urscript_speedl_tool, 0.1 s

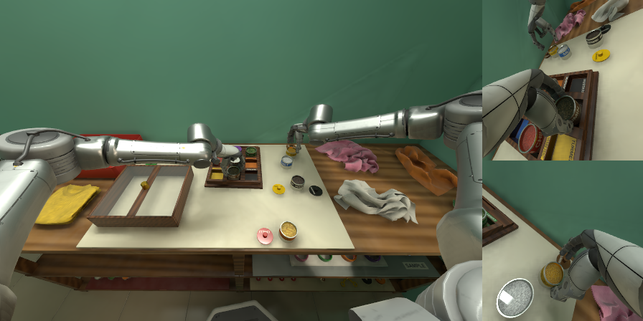R 262 480 649, 0 100 0, -10 0 99, 71, tips 11 7 134, 26 95 135, 7 95 135, -11 43 71. L -34 498 487, 1 100 -1, -81 0 -58, 47, tips 13 -19 134, 25 -82 136, 7 -81 135, -11 -47 60. Base. Camera 564, 0 67 74, 100 0 0

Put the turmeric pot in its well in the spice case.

speedl(in_tool([0.000, 0.000, 0.000, 0.00, 0.00, 0.00]), a=5) # right
rq_move(79) # right
set_thumb([0.000, 0.000, 0.000]) # right
set_index([0.000, 0.000, 0.000]) # right
set_middle([0.000, 0.000, 0.000]) # right
set_ring([0.000, 0.000, 0.000]) # right
speedl(in_tool([-0.001, 0.002, 0.010, 0.00, 0.00, 0.00]), a=5) # left
rq_move(176) # left
set_thumb([0.000, 0.000, 0.000]) # left
set_index([0.000, 0.000, 0.000]) # left
set_middle([0.000, 0.000, 0.000]) # left
set_ring([0.000, 0.000, 0.000]) # left
set_base([0.000, 0.000, 0.00])
